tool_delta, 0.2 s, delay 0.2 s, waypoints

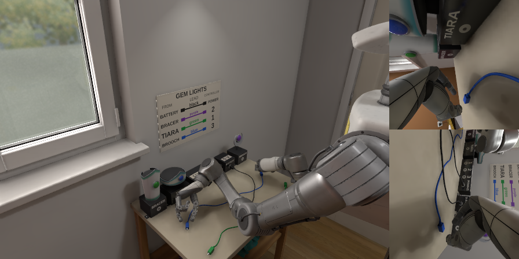R 352 736 1112, 1 62 79, -100 0 1, 16, tips 15 28 134, 16 74 136, 7 47 80, -11 43 71. L -39 737 764, 2 62 -79, 100 0 2, 15, tips 15 -29 134, 17 -73 136, 7 -47 80, -11 -44 71. Base. Camera 777, 0 41 91, 100 1 0

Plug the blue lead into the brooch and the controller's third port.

R506501504500500500499t500499500i500500500m500501500r500500500 L506500504500500500499t500501500i499499500m500500500r500500499 B500500500
